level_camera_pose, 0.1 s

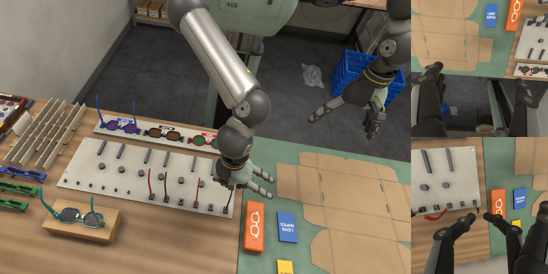R 129 647 337, 16 98 8, 97 -14 -18, 13, tips 0 -16 145, 23 102 129, 0 15 146, -23 101 131. L 402 488 448, 0 100 0, -99 0 16, 126, tips 0 76 145, 23 -74 147, 0 -74 147, -23 -74 147. Base. Camera 815, 6 79 61, 100 -8 0
R532662334516598508597486482013t500500500i500500500m500500500r500500500 L600622362500600500401500516126t500500500i500500500m500500500r500500500 B500500500

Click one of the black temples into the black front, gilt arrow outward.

R532663334516598507597485481014m500499500r500503497
